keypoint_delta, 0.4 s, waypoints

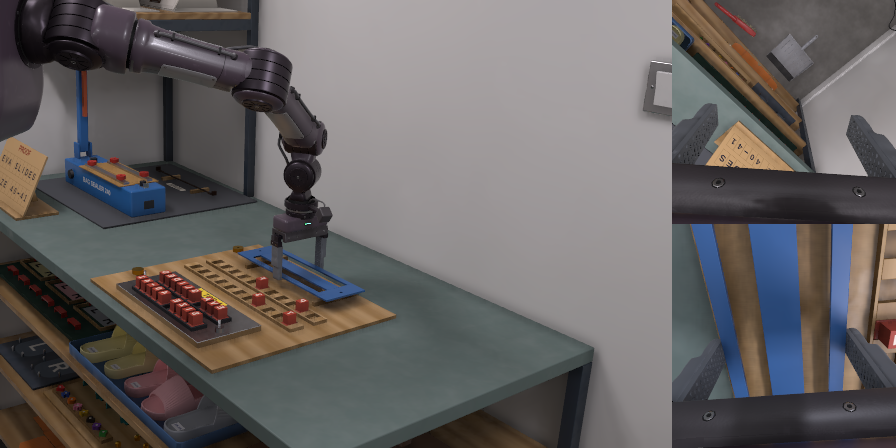R -44 646 1686, 0 100 0, -77 0 -64, 99. L -894 319 1828, 0 100 0, -99 0 13, 110. Base. Camera 683, 2 31 95, 100 -5 0

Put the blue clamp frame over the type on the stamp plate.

R490462492493500494508501507 L499500499500500500500499500 B500500500
